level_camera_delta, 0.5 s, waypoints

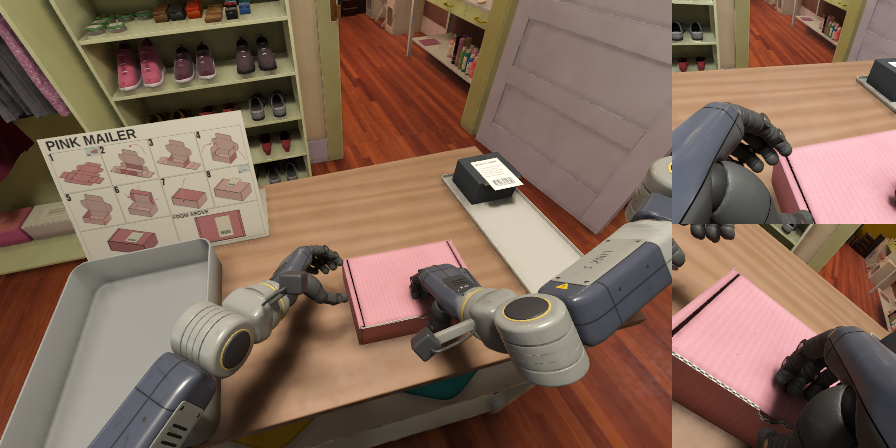R 131 501 260, -7 99 13, -24 -14 96, 39, tips 15 20 124, 21 74 125, 4 73 125, -13 75 121, -28 77 109. L -19 455 293, 69 70 19, 17 10 -98, 50, tips 15 -15 125, 21 -80 125, 4 -80 125, -13 -80 121, -27 -82 109. Base. Camera 584, -4 73 68, 100 5 0

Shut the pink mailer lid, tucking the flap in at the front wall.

R503476499500496500491t500504500i500496500m500494500r500496500l500493500 L501499503502509506480t500492500i500509500m500509500r500508500l500509500
